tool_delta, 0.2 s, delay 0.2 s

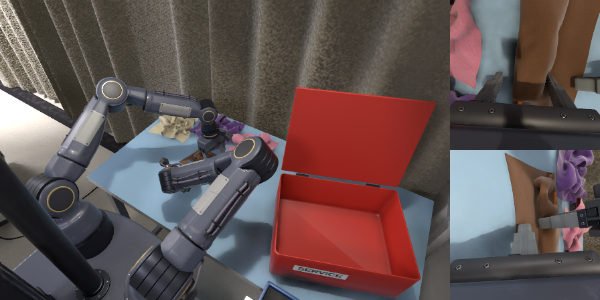R -98 850 702, 31 67 68, 47 -73 50, 0. L -36 848 775, 12 99 -12, -69 0 -73, 72. Base. Camera 868, 0 72 70, 100 0 0

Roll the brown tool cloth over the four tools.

R499498502501500500501 L500500500 B500500500
